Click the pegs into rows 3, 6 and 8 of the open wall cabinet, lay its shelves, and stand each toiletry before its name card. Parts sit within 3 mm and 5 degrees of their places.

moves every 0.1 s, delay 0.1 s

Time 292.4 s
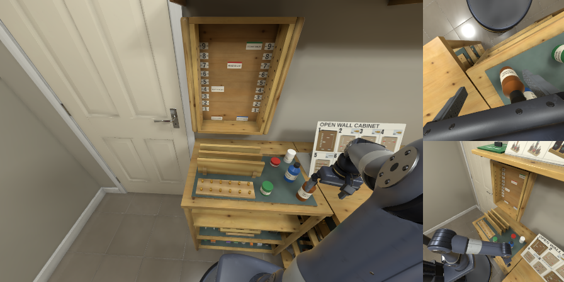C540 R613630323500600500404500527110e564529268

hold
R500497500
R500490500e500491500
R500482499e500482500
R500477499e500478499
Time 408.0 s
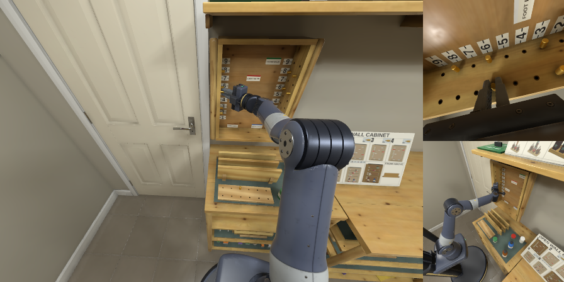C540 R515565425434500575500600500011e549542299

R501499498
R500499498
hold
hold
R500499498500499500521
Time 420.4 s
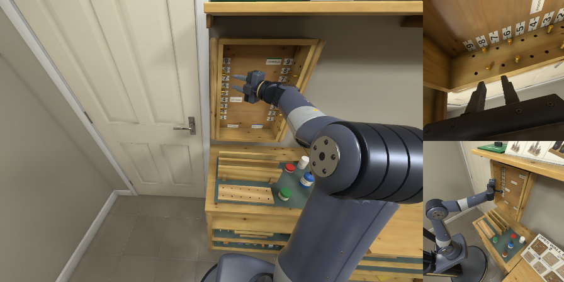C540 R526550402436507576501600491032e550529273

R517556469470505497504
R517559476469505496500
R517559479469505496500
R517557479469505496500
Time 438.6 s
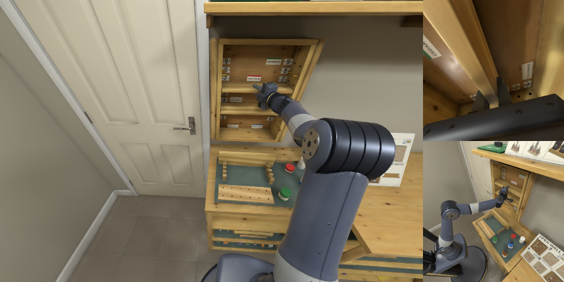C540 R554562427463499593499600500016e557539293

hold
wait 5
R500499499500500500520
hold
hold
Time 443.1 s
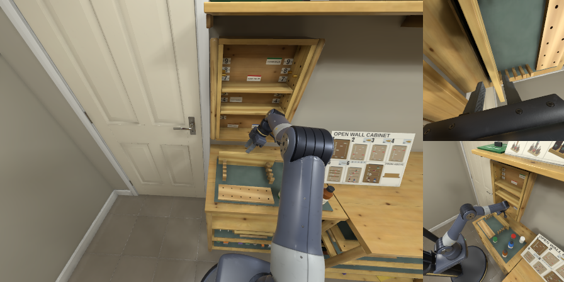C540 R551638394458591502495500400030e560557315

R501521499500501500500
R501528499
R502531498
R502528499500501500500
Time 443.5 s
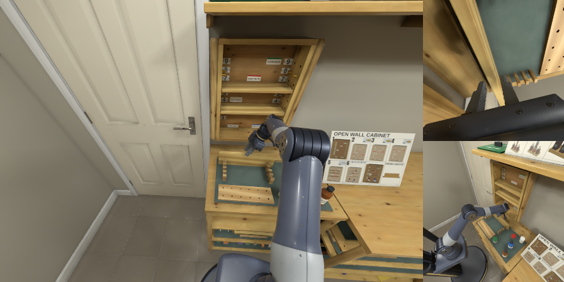C540 R551648394458591502494500400030e561561318

R501520499
R501512498501501500470
R501505498
R501501499500500500500
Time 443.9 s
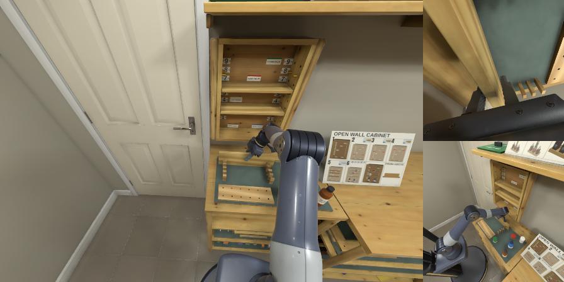C540 R552656394458591503493500400022e561563319

hold
hold
hold
R500498498
R500490498
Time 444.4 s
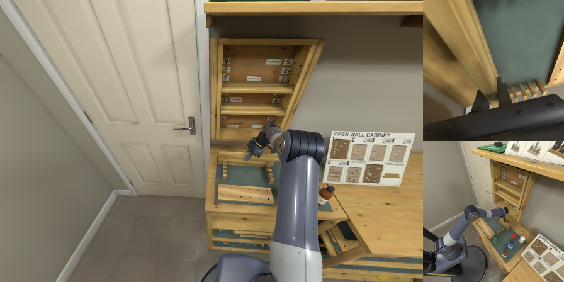C540 R552656394458591503492500400016e561563319

R500480499
R500465499
R500454498
R500446498502499500500
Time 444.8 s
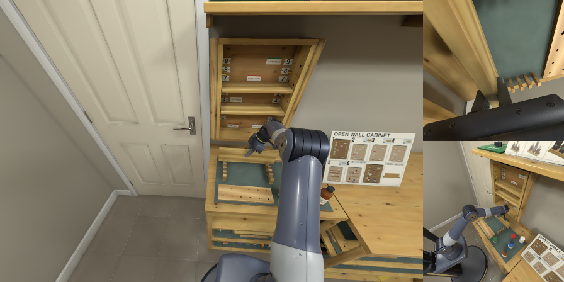C540 R552643394458591503492500400016e560558315

R500444497505499500500
R501443496511500500500
R501441495518500499500
R500442494523500499500
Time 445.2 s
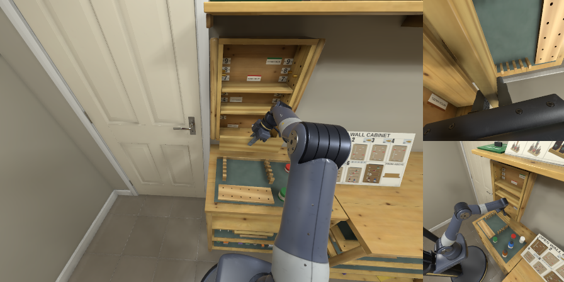C540 R552619393459589518493517402016e558545302

R500447493525500499500
R501449493526500498500
R501449492526499498500
R500448492526499498500
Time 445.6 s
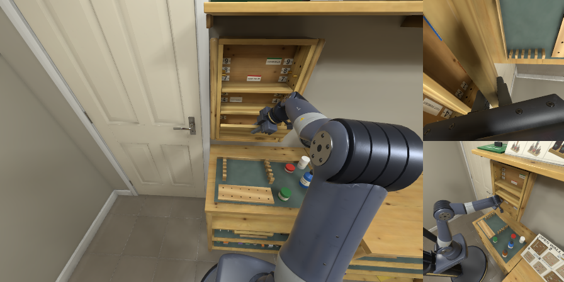C540 R552596391460577550495553415016e555532281

R500449492526500498500
R500449491526500499500
R500448490526500499500
R501448490527500498500
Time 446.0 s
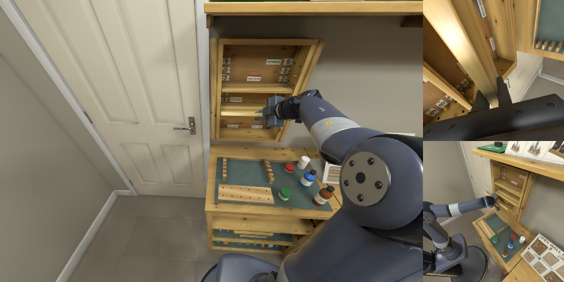C540 R551574387462552576496581442016e551527263

R500448490527499498500
R500449491526499499500
R500448494526500499500
R501451506524500498500
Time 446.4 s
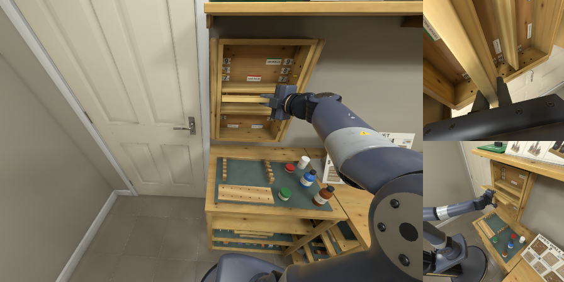C540 R551552384463519591498598479016e548525252

R501458518521500498500
R502475525514500500500
R502489523506500500500
R501496516502499500500
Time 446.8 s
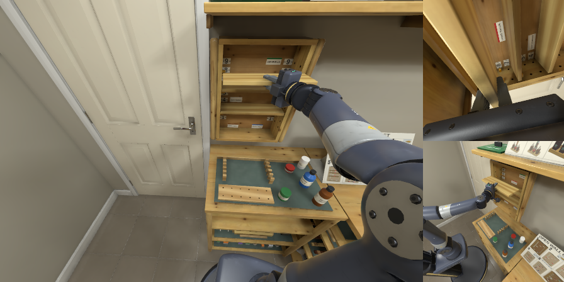C540 R552540394463501593500600499016e550526259

R500498507
R500499502
hold
hold
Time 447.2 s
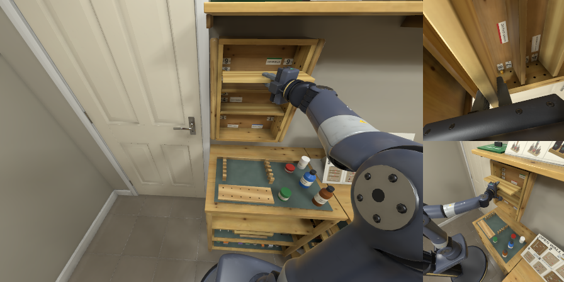C540 R552540396462500593500600500016e550526262

R501499501
R501499503
R501499504
R501499504
R501499506501501501500
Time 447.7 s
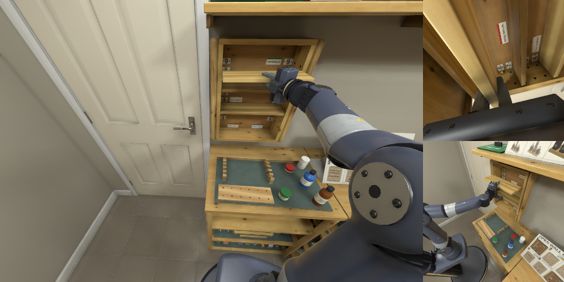C540 R552540398462500593500600500016e551527263

R501499510
R501499516
R502499521
R502499527
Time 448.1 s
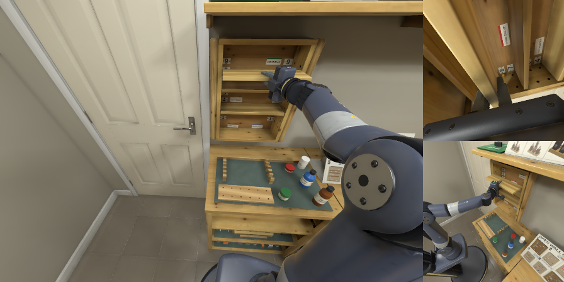C540 R553540404463500593499600500016e552528270

R502498532
R503498535
R503499534
R503500529
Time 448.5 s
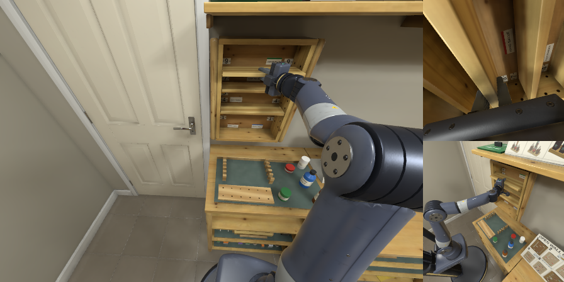C540 R553540418463500593499600500016e555533284

R502500523
R501502513
R501504504
R501502498
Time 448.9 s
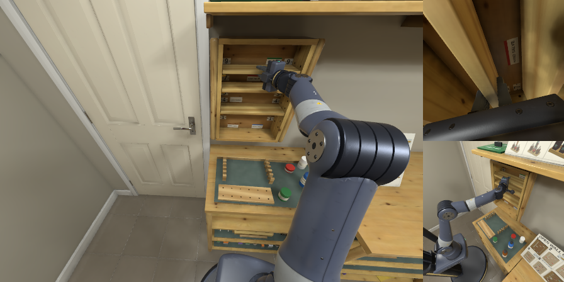C540 R554542427463500593499600500016e556537290

hold
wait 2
R500499499
hold
hold
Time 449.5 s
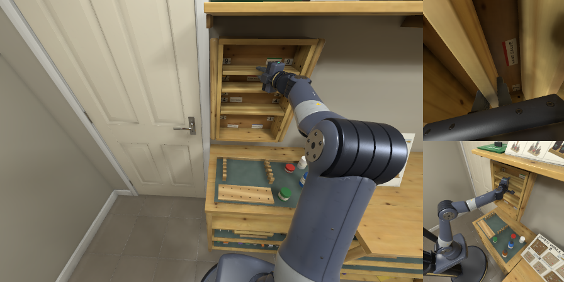C540 R554542427463500593499600500016e556537290

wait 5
R500499499500500500520
hold
hold
hold
R501499498
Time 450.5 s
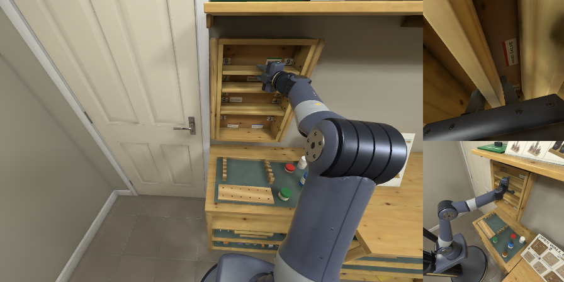C540 R554542427463500593499600500036e556537290

hold
R501499497
R500499490
R499498480
R499498467500499499500
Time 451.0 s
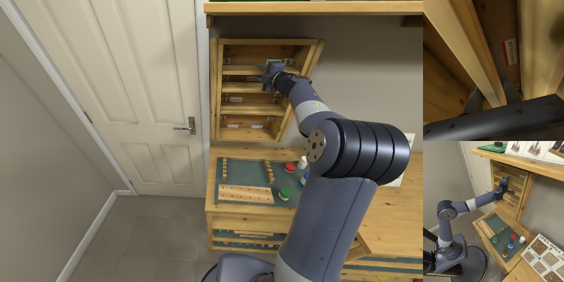C540 R554542424463500593499600500036e556535286

R499499457500500499500
R501504449499501499500
R505514447497503497500
R515533460493508494500
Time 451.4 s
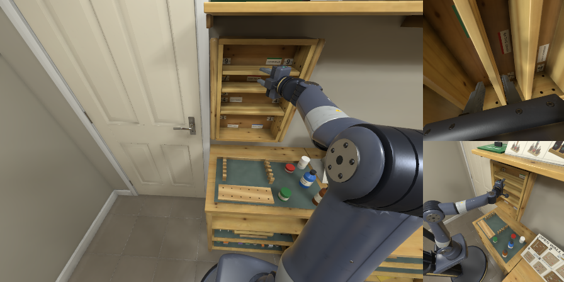C540 R554543406464501593500600499036e552528268

R525550474489512490531
R531558486487513488500
R534560491487514486500
R536560490486514485500
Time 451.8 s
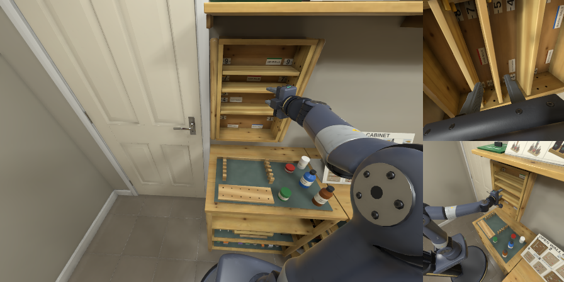C540 R565565395482520596514597482053e551527263

R537558486486513484500
R537555481486513483500
R537554477486513482500
R537551472486512480500
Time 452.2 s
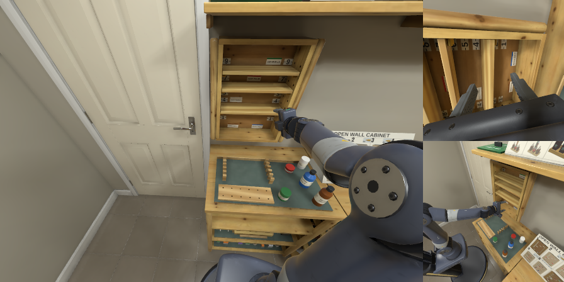C540 R581590389509541591532585459067e552527264

R537548468486510479500
R536542465486509479500
R534538464487509479500
R532533462487508477500
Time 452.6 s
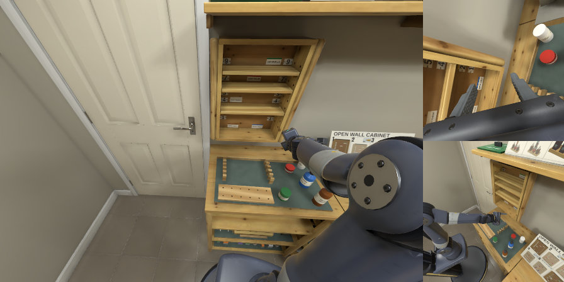C540 R596609375536551578548562438067e553527266

R529527461487506476500
R526521460487504476500
R524518461487503476500
R522519465488503475500
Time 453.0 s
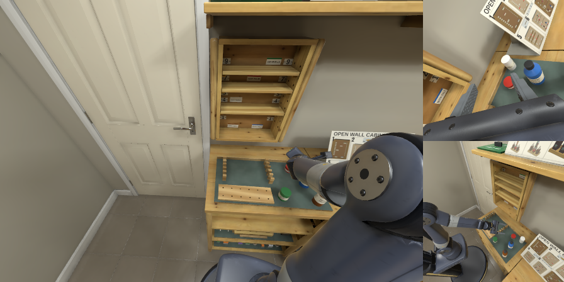C540 R608620358559548565559529425067e554528269

R520522471489501477500
R515527484493500484500
R511529496497500492500
R506523502
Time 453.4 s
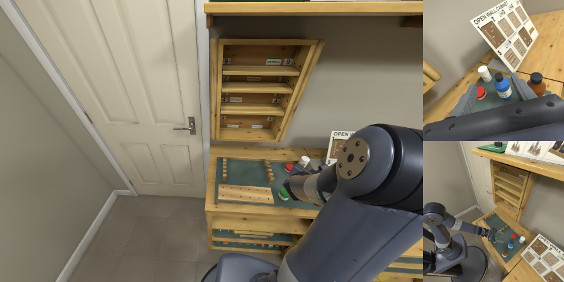C540 R616631348572537559563501422067e561533282

R503513501
R501505500
hold
hold
